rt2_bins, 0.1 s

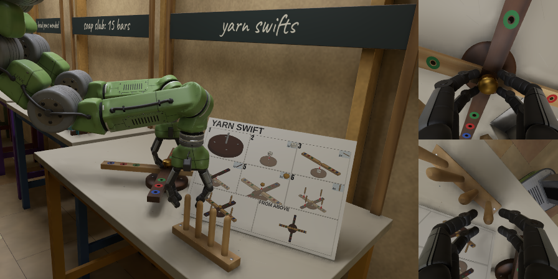R 418 -360 94, 0 0 -100, -84 55 0, 37, tips 18 -26 146, 18 27 147, -18 26 147, -18 -26 147. L 504 -54 79, 0 0 -100, 95 -30 0, 30, tips 19 23 147, 18 -23 146, -18 -24 147, -18 24 147. Base. Camera 43 -1011 470, 53 81 -27, 85 -53 7

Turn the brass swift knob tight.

0 128 128 128 128 128 128 181 128 128 128 128 128 128 128 128 128 128 128 128 128 128 128 128 128 168 193 128 128 128 128 128 128 128 128 128 128 128 128 128 128 128
